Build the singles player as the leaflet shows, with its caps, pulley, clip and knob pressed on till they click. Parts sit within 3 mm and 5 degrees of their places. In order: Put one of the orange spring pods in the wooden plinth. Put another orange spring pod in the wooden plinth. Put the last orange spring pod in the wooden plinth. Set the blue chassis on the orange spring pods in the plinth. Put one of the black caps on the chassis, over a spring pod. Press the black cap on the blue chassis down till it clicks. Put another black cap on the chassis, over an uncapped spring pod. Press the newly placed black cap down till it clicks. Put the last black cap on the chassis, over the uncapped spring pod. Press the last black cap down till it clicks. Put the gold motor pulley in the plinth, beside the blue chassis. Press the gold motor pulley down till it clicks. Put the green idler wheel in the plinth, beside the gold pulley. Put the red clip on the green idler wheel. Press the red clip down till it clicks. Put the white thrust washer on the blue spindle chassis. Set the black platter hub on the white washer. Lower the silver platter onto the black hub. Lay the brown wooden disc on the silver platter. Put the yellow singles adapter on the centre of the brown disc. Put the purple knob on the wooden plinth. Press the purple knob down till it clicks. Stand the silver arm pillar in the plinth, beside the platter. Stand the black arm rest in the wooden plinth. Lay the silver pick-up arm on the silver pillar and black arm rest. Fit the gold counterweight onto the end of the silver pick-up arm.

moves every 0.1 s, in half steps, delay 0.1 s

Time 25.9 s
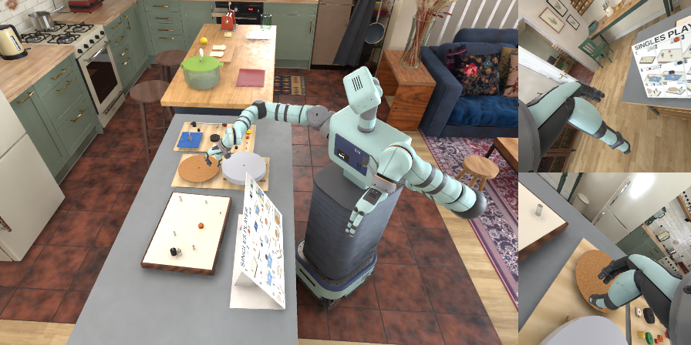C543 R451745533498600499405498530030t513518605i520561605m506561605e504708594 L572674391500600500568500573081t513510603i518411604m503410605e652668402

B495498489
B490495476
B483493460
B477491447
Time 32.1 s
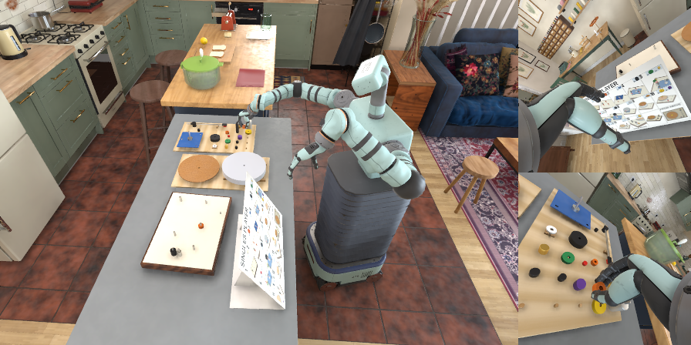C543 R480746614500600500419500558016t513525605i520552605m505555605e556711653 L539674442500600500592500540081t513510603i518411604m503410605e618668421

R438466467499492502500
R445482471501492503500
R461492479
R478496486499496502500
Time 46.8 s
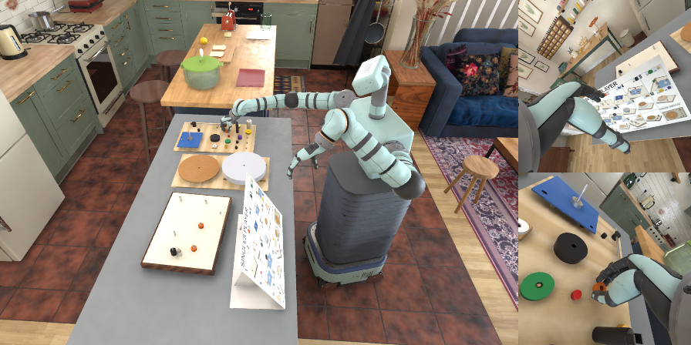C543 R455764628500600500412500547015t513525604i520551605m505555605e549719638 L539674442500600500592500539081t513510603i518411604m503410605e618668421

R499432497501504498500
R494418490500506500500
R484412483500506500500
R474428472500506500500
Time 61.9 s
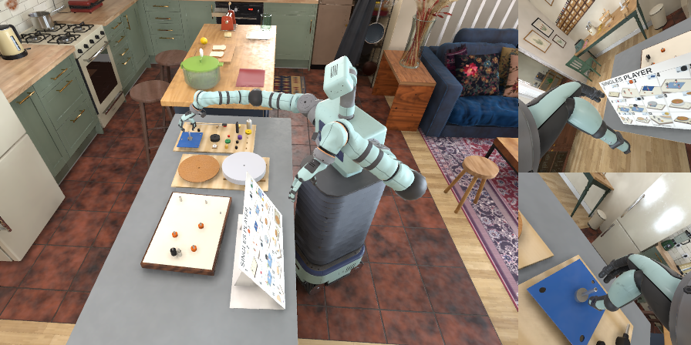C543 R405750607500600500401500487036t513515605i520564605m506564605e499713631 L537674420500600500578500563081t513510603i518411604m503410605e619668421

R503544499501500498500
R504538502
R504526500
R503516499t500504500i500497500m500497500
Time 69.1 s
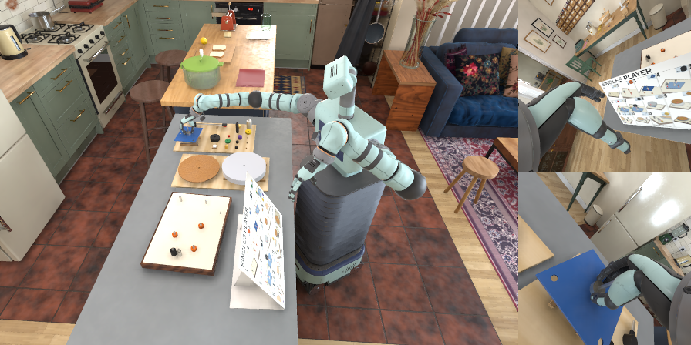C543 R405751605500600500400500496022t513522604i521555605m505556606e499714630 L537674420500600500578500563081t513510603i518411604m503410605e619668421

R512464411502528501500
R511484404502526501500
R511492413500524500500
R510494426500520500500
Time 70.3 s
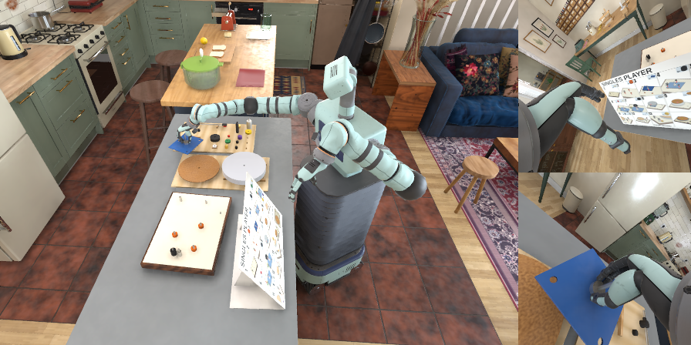C543 R408745575500600501403500525022t513521605i520555605m506556605e492713612 L537674420500600500578500563081t513510603i518411604m503410605e619668421

B501501503
Rt501509498i499495499m499495499 B503502513
R503498499500502500500 B505505527
R502496496500500500500t500504499i500497500m500497500 B500500499
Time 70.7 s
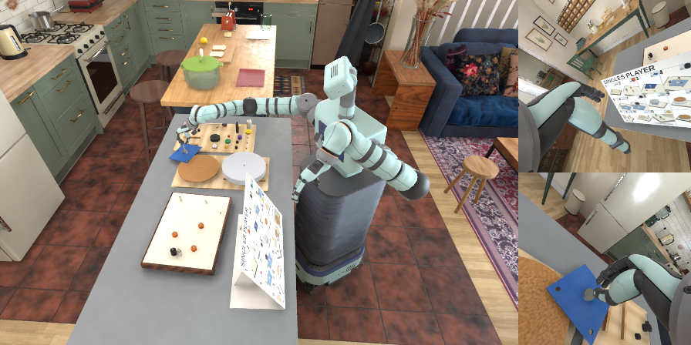C543 R407745569500600500403500523006t513531603i519549604m505551604e490713609 L541674418500600500576500565081t513510603i518411604m503410605e621668420

Rt500503499
Ri500498500m500498500
Rt500502500i500498500m500498500
R503498499t500502500i500498500
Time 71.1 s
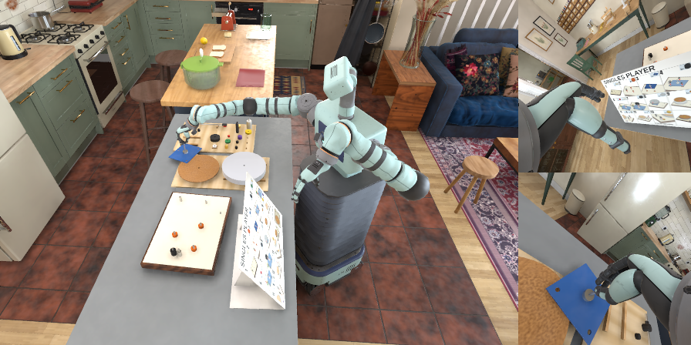C543 R408745572500600500403500524001t513534602i519547604m505548604e491713609 L539674419500600500577500564081t513510603i518411604m503410605e621668420

Rt500502500m500498500
Rt500502499i500498499m500498499
Rt500502499i500498499m500498499
hold
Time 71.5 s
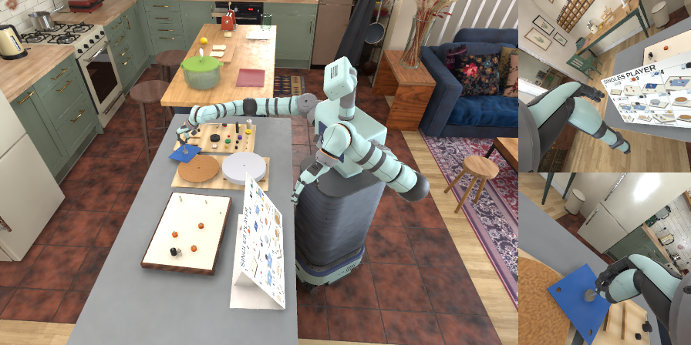C543 R407745570500600501403500524000t513536602i520545604m505546603e490713609 L539675418500600501577500564081t513510603i518411604m503410605e621668420

Rt500502500m500499500
Ri499498500
hold
hold
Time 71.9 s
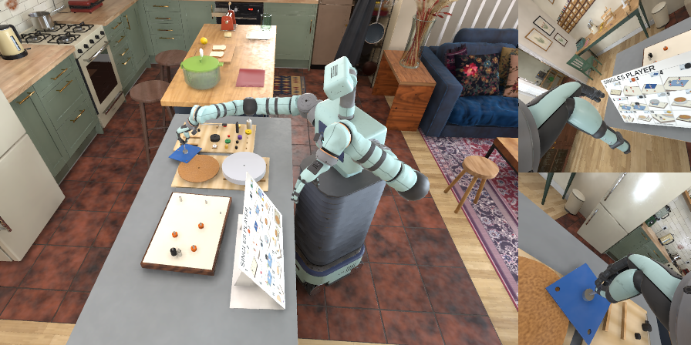C543 R408745571500600500403500524000t513536602i520545604m505545603e491713609 L539674418500600500577500564081t513510603i518411604m503410605e621668420

Rt500502499i500497499m500499500
hold
hold
R498496508t500499500i500501500m500502500
R492496519498502499500t500489502i501510501m500510501
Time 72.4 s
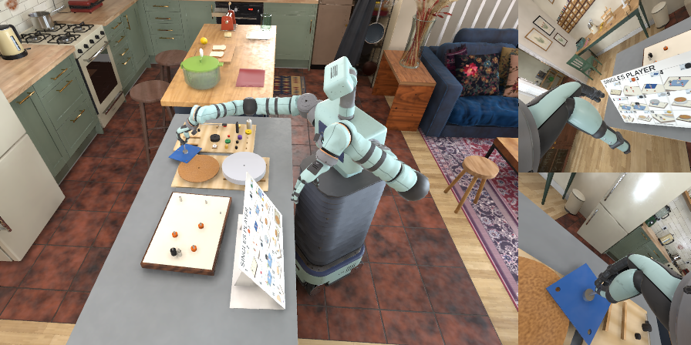C543 R407745571500600500403500524000t513536602i520544604m505545604e491713609 L539674418500600500577500564081t513510603i518411604m503410605e621668420

R489498526497504496500t500481502i501517501m500517501
R487502529496504495500t500481502i500518501m500516502
R491506520m500510501
R499510511500502500500
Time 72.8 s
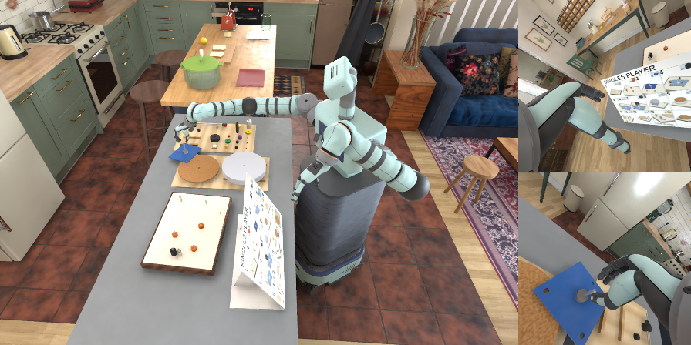C543 R404746576503600498404503526030t513518604i520561606m506561605e490712609 L539674418500600500577500564081t513510603i518411604m503410605e621668420

R503508504i500501500
hold
R503498499
hold
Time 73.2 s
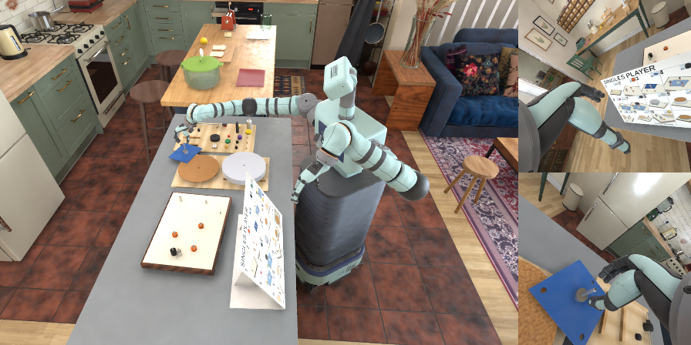C543 R404748577503600498404503527037t513515605i520564606m506564605e490713609 L539674418500600500577500564081t513510603i518411604m503410605e621668420

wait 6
R503508499
R503520499
R502534501
R502546501
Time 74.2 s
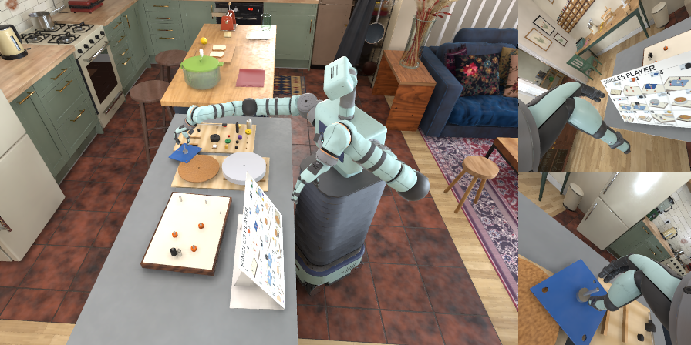C543 R404750577503600498404503527037t513515605i520564606m506564605e491714608 L539674418500600500577500564081t513510603i518411604m503410605e621668420

R504546500
R504538502
R504526502
R503516499t500504500i500496500m500497500
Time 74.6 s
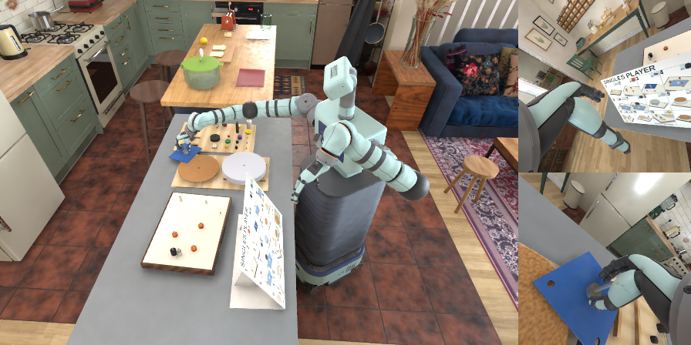C543 R404760577503600498404503527037t513515605i520564606m506564605e491718608 L539674418500600500577500564081t513510603i518411604m503410605e621668420

R503508499t500506500i500494500m500495500
Ri500494500m500495500
R504498502t500505500i500494500m500495500
Rt500500499i500494500m500495500
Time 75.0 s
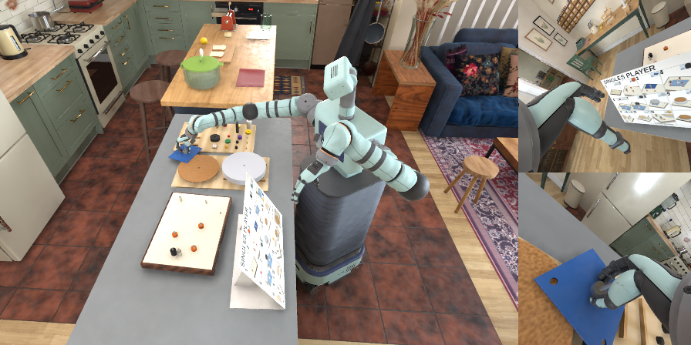C543 R404763576503600498404503527028t513519605i520559606m506560605e491719607 L539674418500600500577500564081t513510603i518411604m503410605e621668420

Rt500499500i500494500m500495500
Ri500494500m500499500
Rt500505499i499498499m500498499
Rt501512497i499497498m500497498
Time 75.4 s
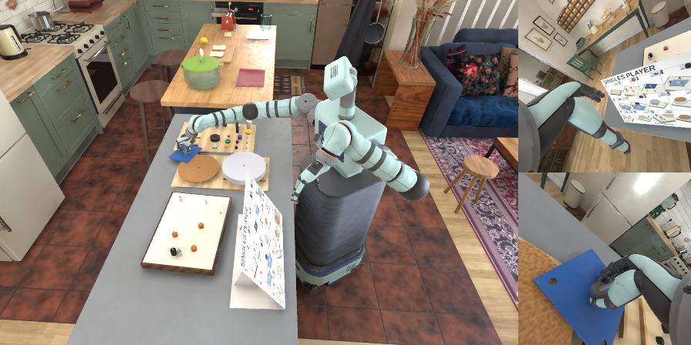C543 R404763577503600498404503527024t513518605i521553606m506556606e491719608 L539674418500600500577500564081t513510603i518411604m503410605e621668420

Rt501517496i499495498m499494498
Rt501516496i499494498m499493497
Ri499493498
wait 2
R502486501
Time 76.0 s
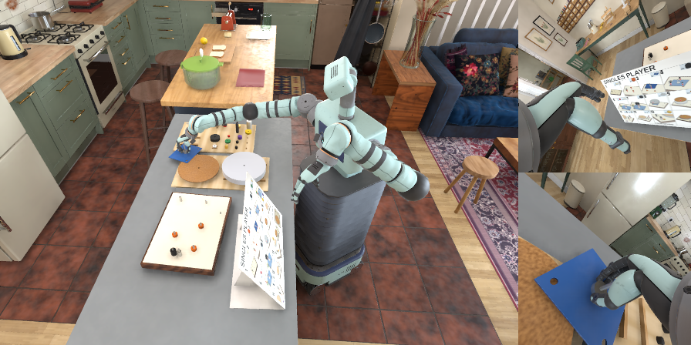C543 R404763577503600498404503527021t513521604i520553605m505555605e492719608 L539674418500600500577500564081t513510603i518411604m503410605e621668420

R502474501
R503456499500502500500
R506442494500506500500
R511436476501508503500
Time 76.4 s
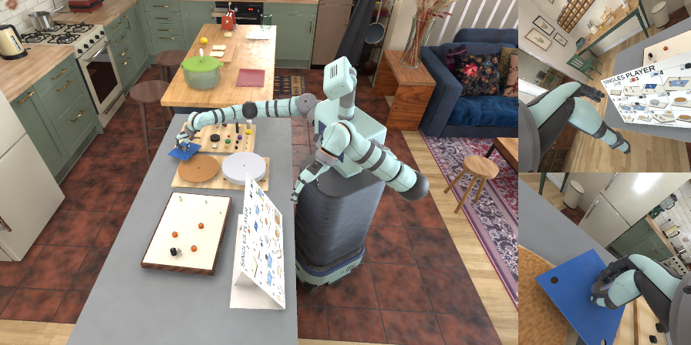C543 R404757576503600498404503528021t513521604i520553605m505555605e491717608 L539674418500600500577500564081t513510603i518411604m503410605e621668420

R515438460501510503500
R515454451502510501500
R516474449502508501500
R515488460502506501500
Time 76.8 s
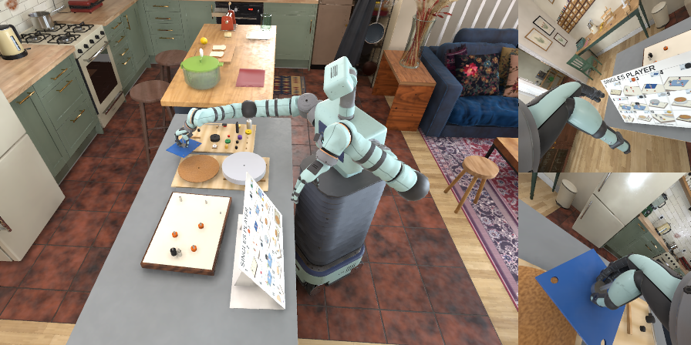C543 R406747567501600499406502535021t513521604i520553605m505555605e490713603 L539674418500600500577500564081t513510603i518411604m503410605e621668420

R509494475
R506496489500502500500
R505494498
hold
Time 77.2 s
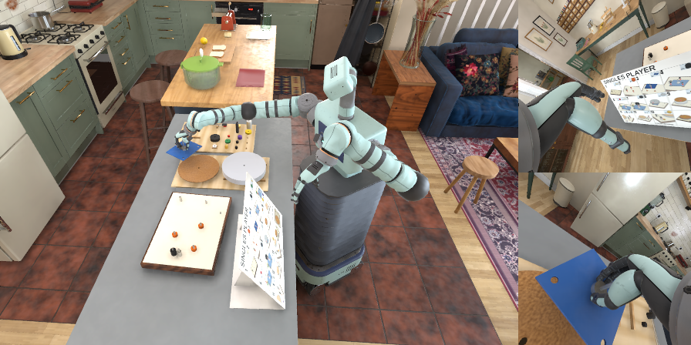C543 R407746563501600499407501537021t513521604i520553605m505555605e489713599 L539674418500600500577500564081t513510603i518411604m503410605e621668420

hold
B500500501
B502502508
B504504521
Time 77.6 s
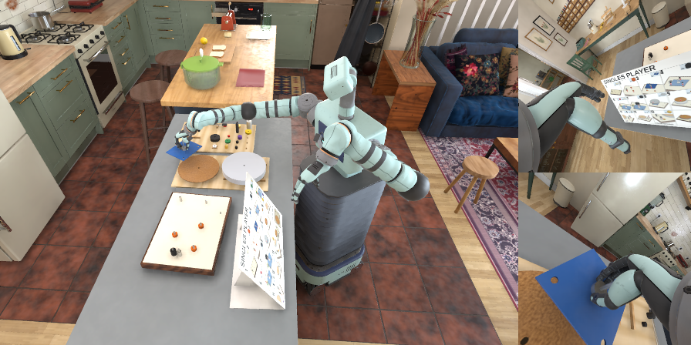C543 R407746562501600499407501537021t513521604i520553605m505555605e489713598 L540674418500600500577500564081t513510603i518411604m503410605e621668420

B507507535
B509510547
B511512557
B512513565
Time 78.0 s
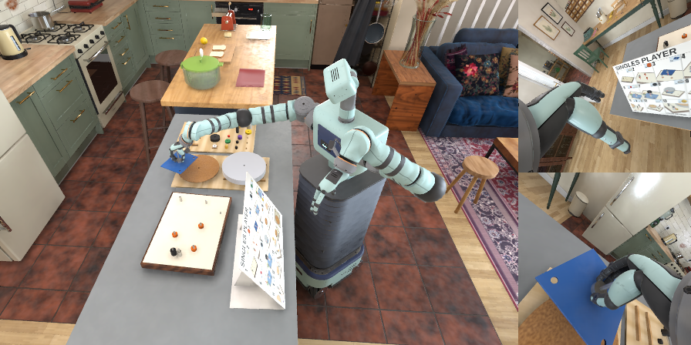C543 R406746533501600499403501525021t513521604i520553605m505555605e484713582 L554674406500600500568500573081t513510603i518411604m503410605e633668418

B513514570
B513514571
B513514569
B512513562
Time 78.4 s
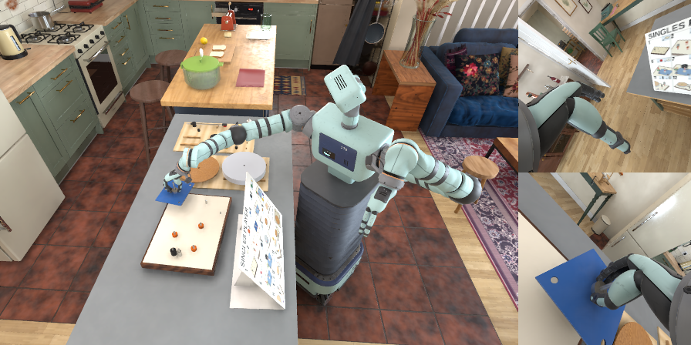C543 R411746488501600500400501507021t513521604i520553605m505555605e478713547 L581675391500600500553500585081t513510603i518411604m503410605e658668418

B510511553
B508508542
Rt500515496m501493498 B506506529
B503503514
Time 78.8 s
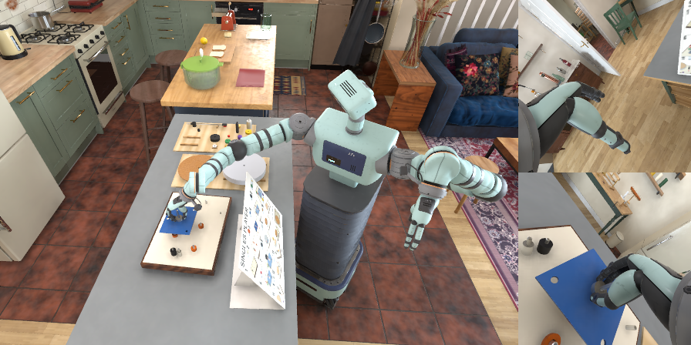C543 R424746447501600500401501489021t513521604i520553605m505555605e479713519 L608675381499600500538500593081t513510603i518411604m503410605e678668421

hold
hold
hold
R502496501
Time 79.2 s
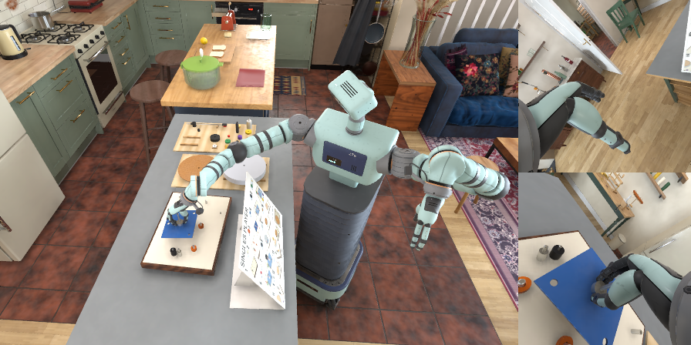C543 R425746444501600500401501488021t512521604i520553605m506556605e479713515 L610674381500600500536500593081t513510603i518411604m503410605e681668422

hold
hold
hold
hold
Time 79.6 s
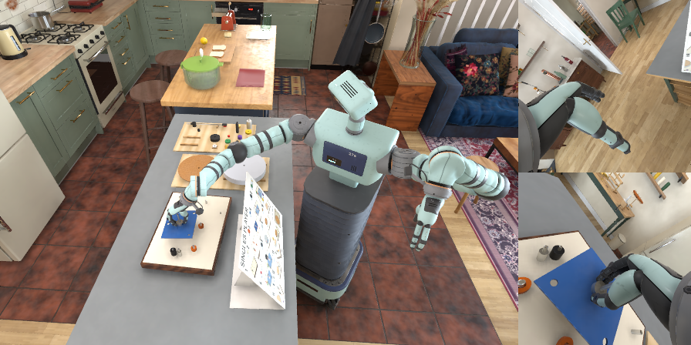C543 R425746444501600500401501488021t512521604i520553605m506556605e479713515 L610675381500600500536500593081t513510603i518411604m503410605e681668422

R513494493500502500500
R523496483499506502500
R528504477499508502500
R527510478501508503500t502514496m499492497
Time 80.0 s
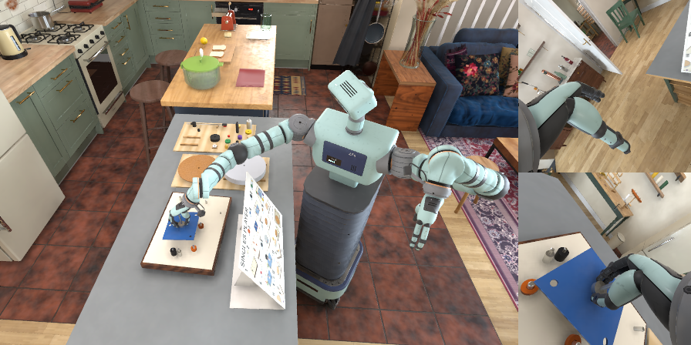C543 R428746441501600499400501491021t512521604i520553605m506556605e480713513 L610674381500600500536500593081t513510603i518411604m503410605e681668422

R518512487
R508512498
R503508504
hold
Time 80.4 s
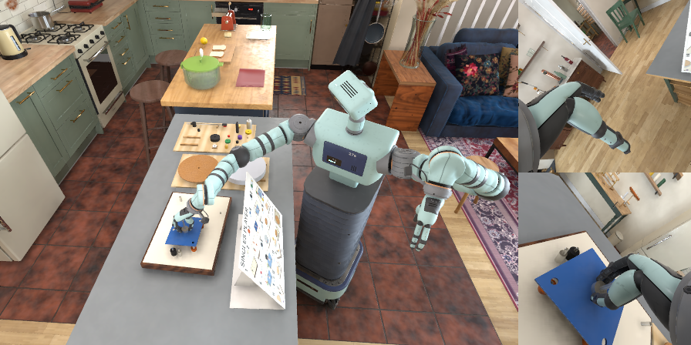C543 R431750438500600500400500494021t513521604i520553605m505556605e482715510 L610675381500600500536500593081t513510603i518411604m503410605e681668422

hold
hold
R502496501
R503500499502502501500
R504504500505504503500
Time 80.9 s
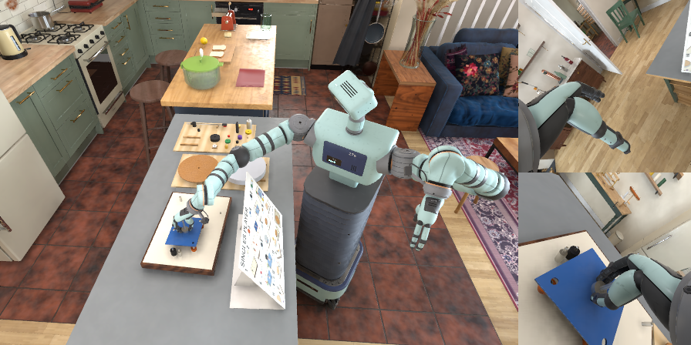C543 R431750438500600500400500494021t513521604i520553605m505556605e482715510 L610674381500600500536500593081t513510603i518411604m503410605e681668422

R504504500505502503500
R504502502
R504502502
R501504503
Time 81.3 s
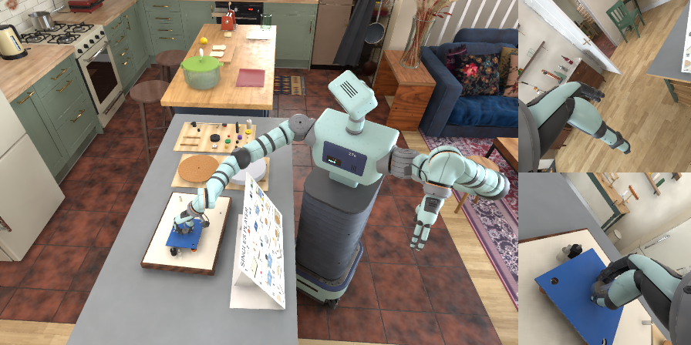C543 R431752438498600503400499495021t513521604i520553605m505556605e483716508 L610675381500600500536500593081t513510603i518411604m503410605e681668422

R501502503
R503500504
hold
hold
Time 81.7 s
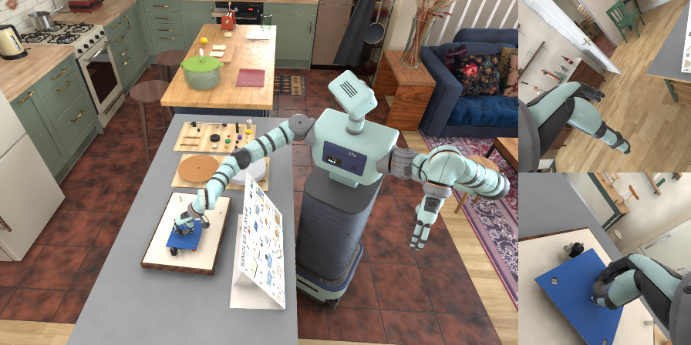C543 R431754438498600503400499495021t513521604i520553605m505556605e484716508 L610674381500600500536500593081t513510603i518411604m503410605e681668422

R503498504
R503502504t502511498i499495499m500494498
R503504504t501504499i500498499m500498499
R501502503t500499500i500501500m500501500
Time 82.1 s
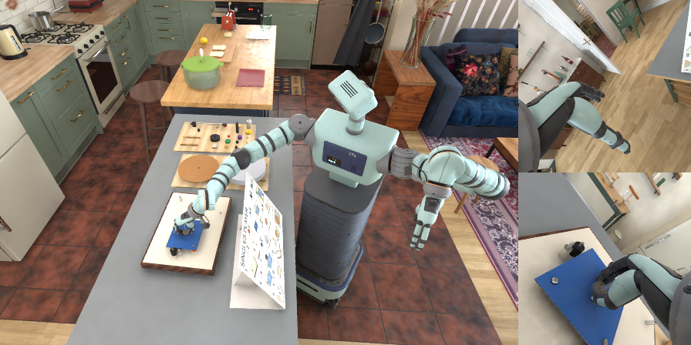C543 R431754438498600503400498495021t513521604i520553605m505556605e484717508 L610674381500600500536500593081t513510603i518411604m503410605e681668422

R502498501
R504496502t500499500i500502500m500502500
Rt500498500i500502500m500502500
R503496504t500496500i500504500m500504500
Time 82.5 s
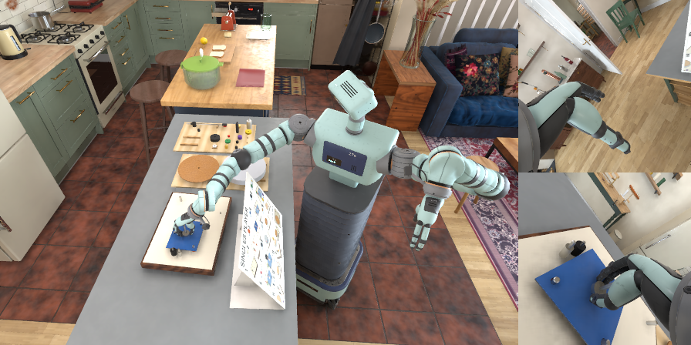C543 R431755438498600503400498495025t513519604i521555605m505558606e484717508 L610674381500600500536500593081t513510603i518411604m503410605e681668422

R501488503t500497500
R501478503t500499500i500505500m500503500
R503464504
R503450504i499503500
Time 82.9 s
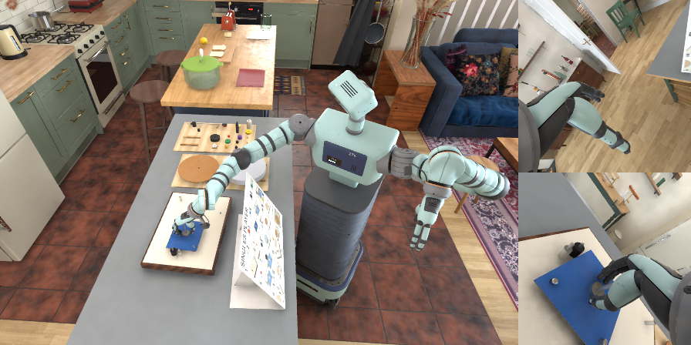C543 R431753438498600503400499495032t513516604i521559605m506562606e484716508 L610675381500600500536500593081t513510603i518411604m503410605e681668422

R503446504
R503450504t500503500i500496500m500496499
R501462503t500502500i500498500m500498499
R501474503t500507499i500496499m500496499
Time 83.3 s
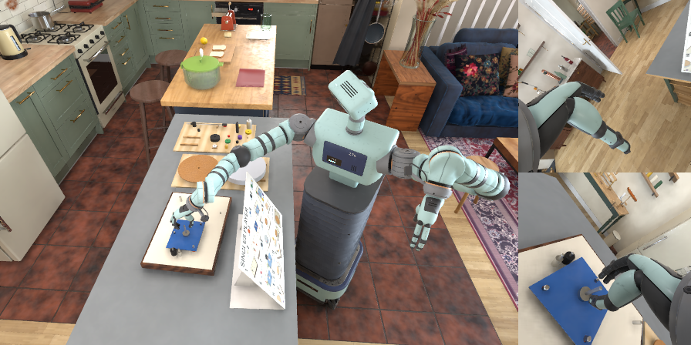C543 R431743438498600503400498495032t513517604i520561605m506562606e483712507 L610674381500600500536500593081t513510603i518411604m503410605e681668422

R503486504t500500501i500499500m500500501
R503492504t500504500i500497500m500498500
Rt500500501i500500501m500499500
hold
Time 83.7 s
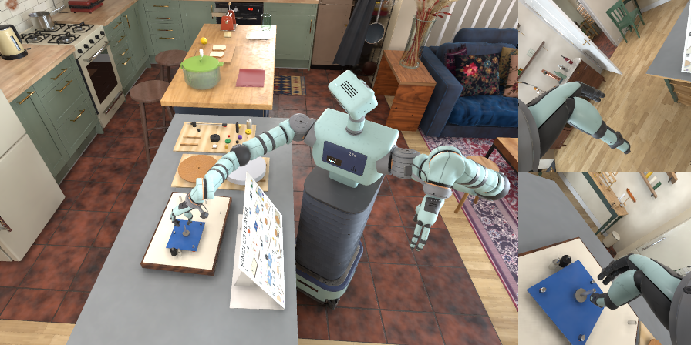C543 R431740438498600503400499495026t513520604i520558605m506559605e483711507 L610675381500600500536500593081t513510603i518411604m503410605e681668422

Rt500499500i500501500
B499499494
B498498484
B497496473
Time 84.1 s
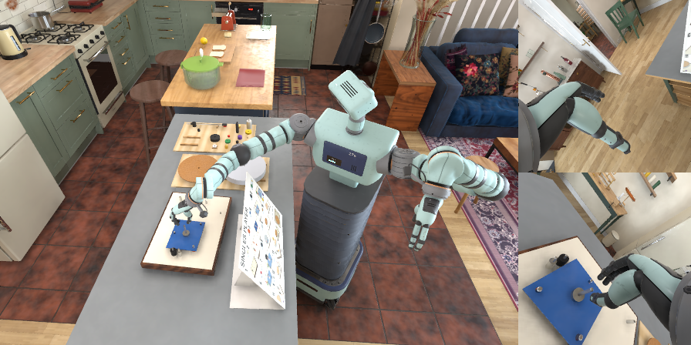C543 R430740441498600503400498496025t513521605i520558605m505558605e483711508 L608675381500600500538500593081t513510603i518411604m503410605e680668422

B496495463
B494493453
R500498504 B493492444
B492491436
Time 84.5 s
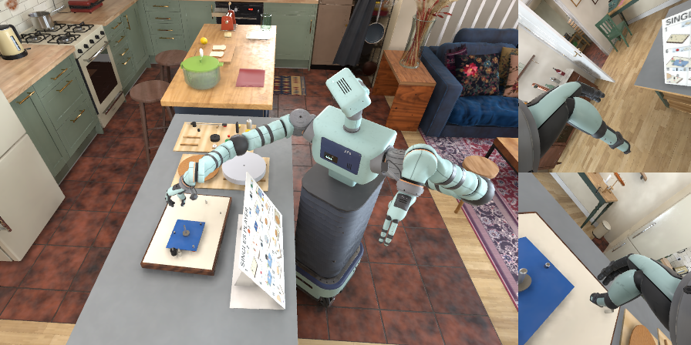C543 R419740467499600503400498509025t513520604i520558605m505558605e480711525 L588675385500600500549500587081t513510603i518411604m503410605e667668417

B491491430
B491490427
B490489424
B490489423
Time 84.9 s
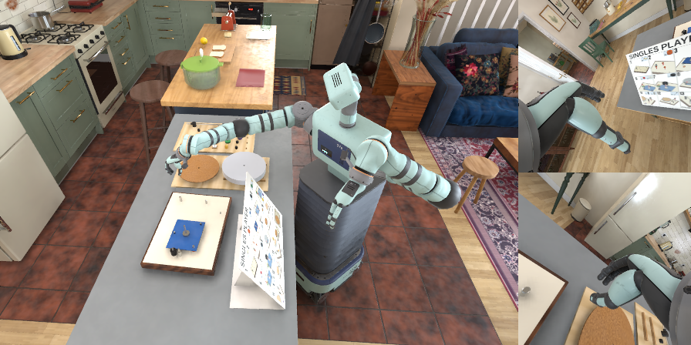C543 R409740515499600503405498530025t513520604i520558605m505558605e481711557 L556675399500600500567500574081t513510603i518411604m503410605e641668413

B490490424
B491490427
B492491432
B492492438
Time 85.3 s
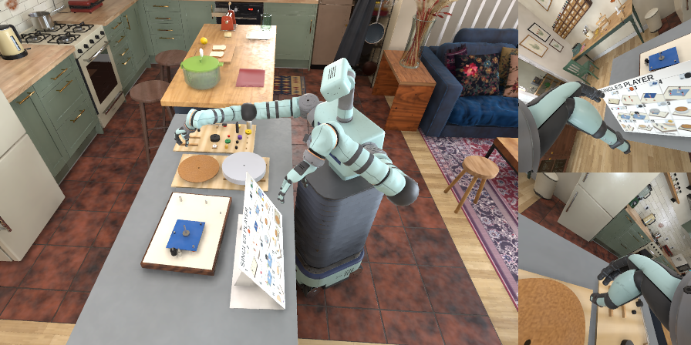C543 R409740568500600503414499551025t513520604i520558605m505558605e489711592 L526674421500600500582500557081t513510603i518411604m503410605e611668415

B493492445
B494493453
B495495463
B497496474
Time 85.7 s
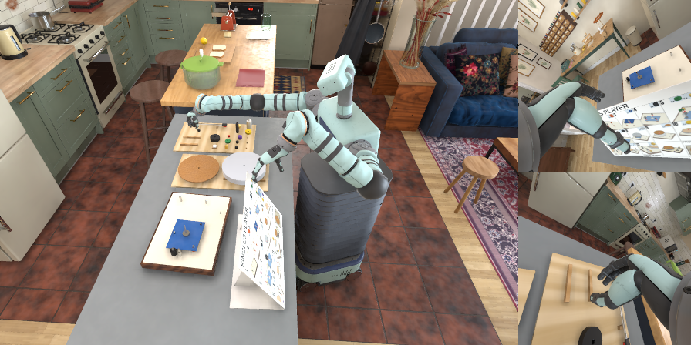C543 R417740603501600503423499564025t513520604i520558605m505558605e501711616 L509674439500600500590500543081t513510603i518411604m503410605e590668420

B498498485
hold
hold
hold
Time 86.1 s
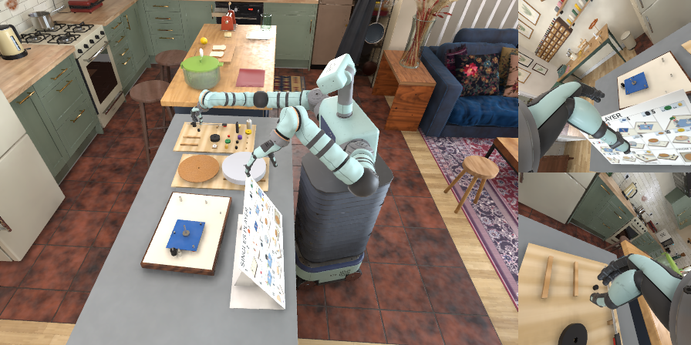C543 R420740611501600503426499567025t513520604i520558605m505558605e505711623 L505674444500600500592500540081t513510603i518411604m503410605e584668423

hold
hold
R501496514500496500500
R496498529500490500500
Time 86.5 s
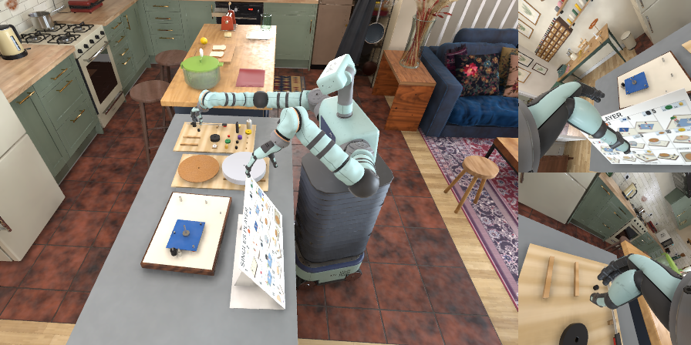C543 R419740611501600503426499567025t513520604i520558605m505558605e505711623 L505675444500600500592500540081t513510603i518411604m503410605e584668423

R491502547497484501500
R487508563497478501500
R484524573497472501500
R483542570497470501500
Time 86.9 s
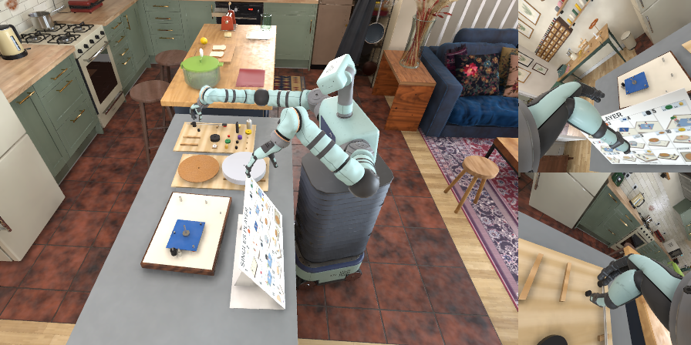C543 R416742622501600502417499556025t513520604i520558605m505558605e507710628 L505674444500600500592500540081t513510603i518411604m503410605e584668423

R489554553497472501500
R495556534499476502500
R498552517499480502500
R501542507497484501500
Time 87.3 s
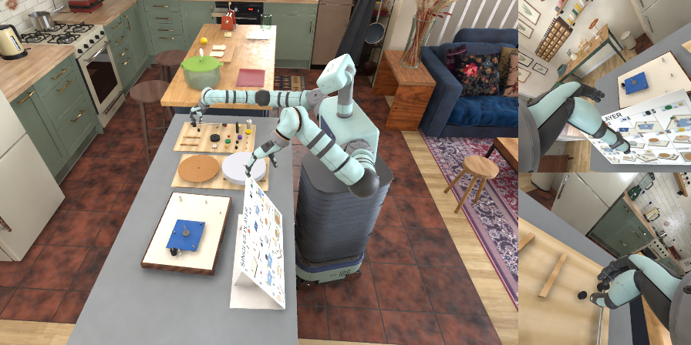C543 R413754633501600501407500538025t513520604i520558605m505558605e509714633 L505674444500600500592500540081t513510603i518411604m503410605e584668423

R504528502
R504518500499498502500
R504508500
hold
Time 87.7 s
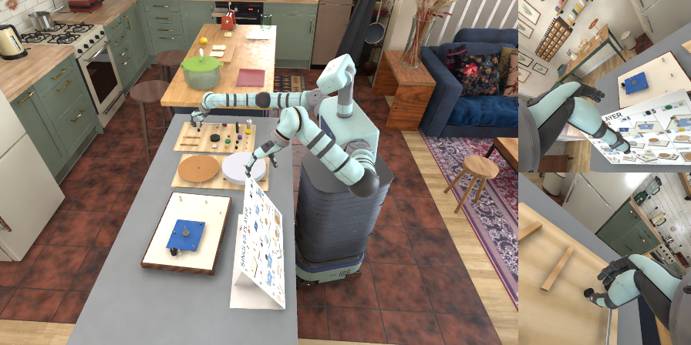C543 R413760633500600500405500533025t513520604i520558605m505558605e510717633 L505674444500600500592500540081t513510603i518411604m503410605e584668423

R504496500500500500500
hold
R503496499
hold
hold
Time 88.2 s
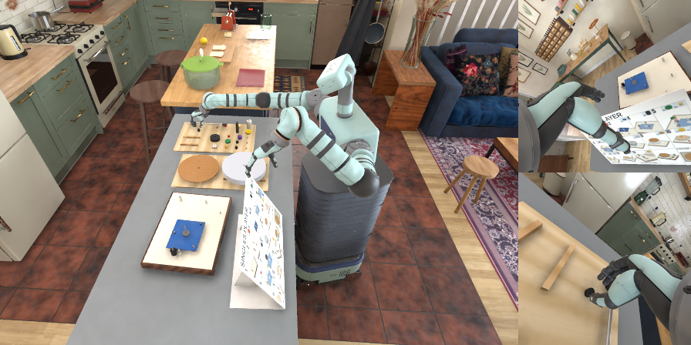C543 R413761633500600500405500533025t513520604i520558605m505558605e510717633 L505674444500600500592500540081t513510603i518411604m503410605e584668423

hold
hold
R504496500
R506496501
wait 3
